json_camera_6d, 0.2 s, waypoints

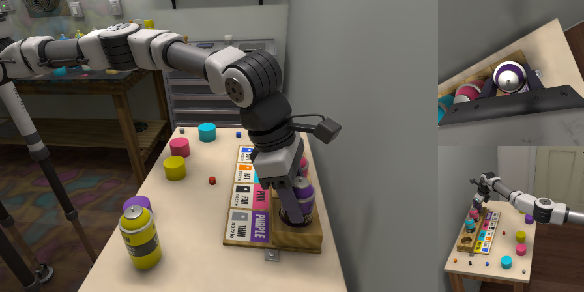R 135 96 452, 40 85 35, -40 50 -77, 51. Camera 1248, -6 -85 -52
{"arm": {"position": [0.135, 0.096, 0.452], "rotation": [0.824, -0.166, -0.542, -0.403, 0.500, -0.767], "gripper": 0.051}}

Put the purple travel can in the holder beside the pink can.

{"arm": {"position": [0.135, 0.096, 0.451], "rotation": [0.824, -0.165, -0.543, -0.403, 0.503, -0.765], "gripper": 0.062}}
